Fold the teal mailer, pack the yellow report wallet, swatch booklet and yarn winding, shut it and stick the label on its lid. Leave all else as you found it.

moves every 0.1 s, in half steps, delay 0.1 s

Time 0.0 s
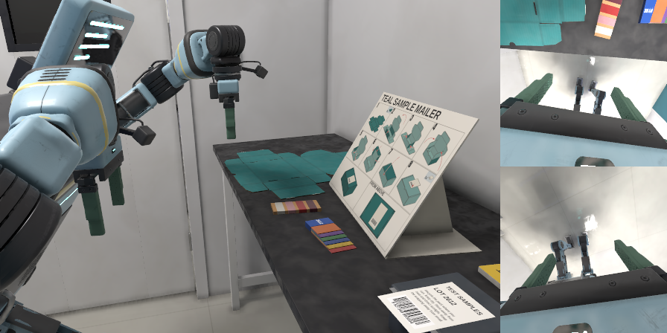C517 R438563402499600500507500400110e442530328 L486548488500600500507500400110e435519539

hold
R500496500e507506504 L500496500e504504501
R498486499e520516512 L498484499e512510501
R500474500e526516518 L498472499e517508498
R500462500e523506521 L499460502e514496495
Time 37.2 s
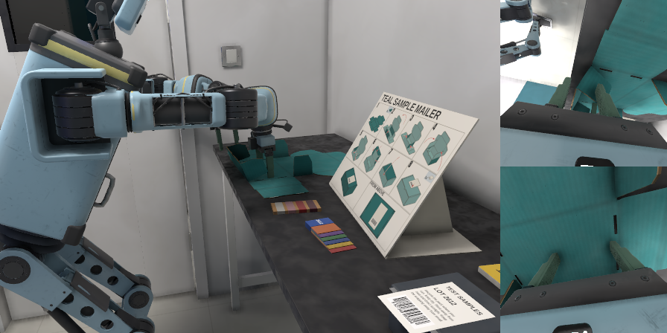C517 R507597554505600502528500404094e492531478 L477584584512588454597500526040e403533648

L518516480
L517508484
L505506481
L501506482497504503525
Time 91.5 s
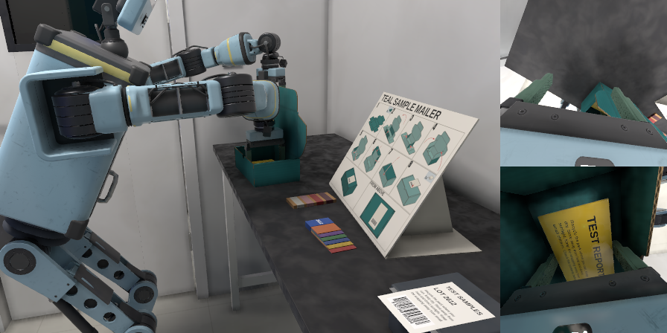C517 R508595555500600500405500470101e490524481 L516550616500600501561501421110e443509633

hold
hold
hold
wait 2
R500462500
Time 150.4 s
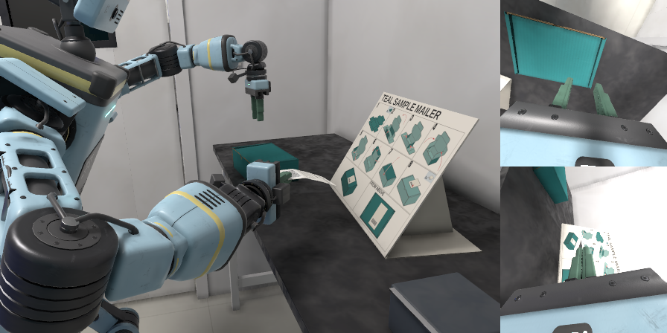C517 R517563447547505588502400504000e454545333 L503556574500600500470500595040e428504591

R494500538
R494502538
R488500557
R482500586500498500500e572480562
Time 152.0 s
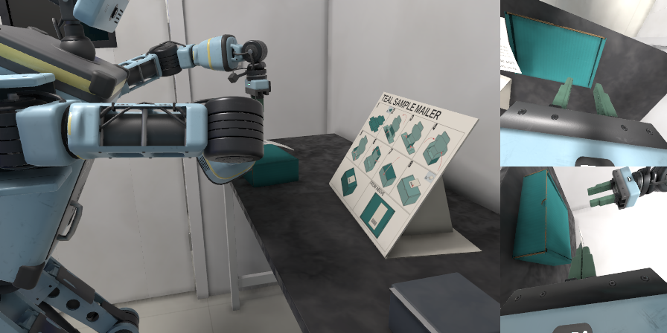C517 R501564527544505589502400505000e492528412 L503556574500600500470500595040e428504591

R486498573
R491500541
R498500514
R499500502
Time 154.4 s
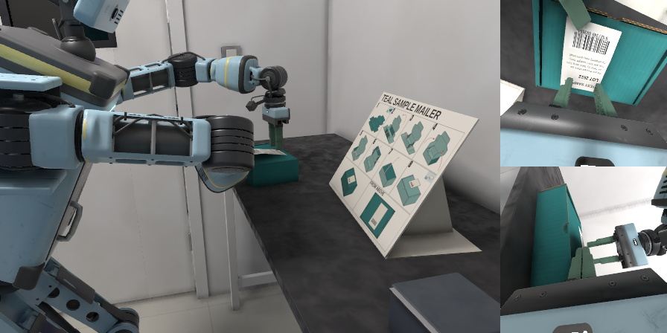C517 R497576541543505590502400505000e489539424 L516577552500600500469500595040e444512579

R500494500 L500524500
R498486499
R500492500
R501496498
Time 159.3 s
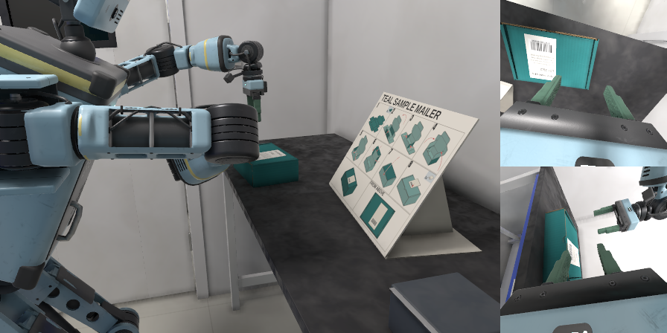C517 R479566529543505590502400505050e491533418 L500555578500600500477500597080e425505593

L500496506
hold
hold
hold
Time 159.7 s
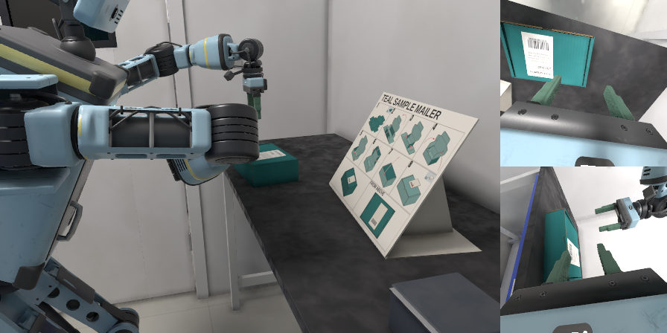C517 R479566529543505590502400505050e491533418 L500555579500600500477500597080e424504593

hold
hold
hold
hold
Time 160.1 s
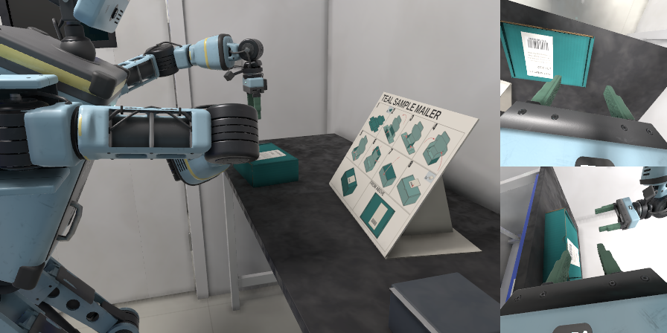C517 R479566529543505590502400505050e491533418 L500555579500600500477500597080e424504593

hold
hold
hold
hold
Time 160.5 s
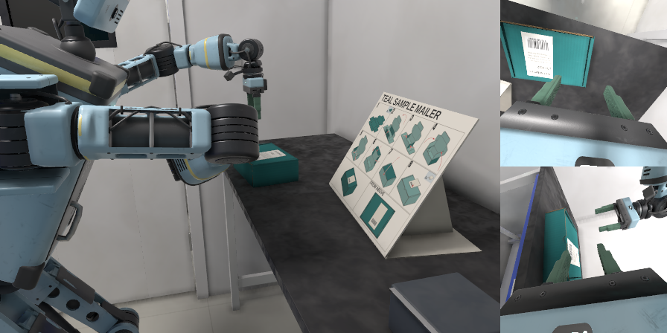C517 R479566529543505590502400505050e491533418 L500555579500600500477500597080e424504593

done
